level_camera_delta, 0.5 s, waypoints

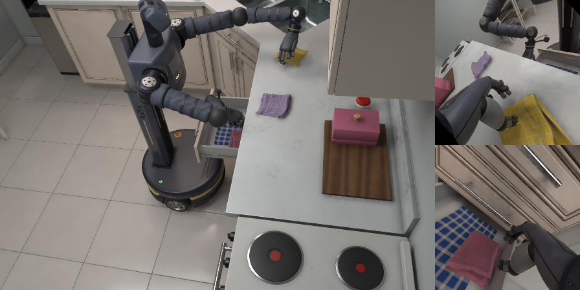R -65 1554 1423, 7 100 -1, 99 -7 -14, 44, tips 15 17 125, 24 76 126, 6 76 125, -10 40 66, -22 40 59. L 209 1254 1582, 2 100 4, 54 -5 84, 47, tips 15 -16 124, 24 -78 125, 6 -78 125, -10 -40 66, -22 -39 60. Base. Camera 2196, -9 77 64, 99 11 0

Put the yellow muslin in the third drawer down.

R500500500500500500499t500500500i500500500m500500500r500500500l500500500 L499521500499499501501t500501500i500500500m500500500r500500500l500500500 B500500500
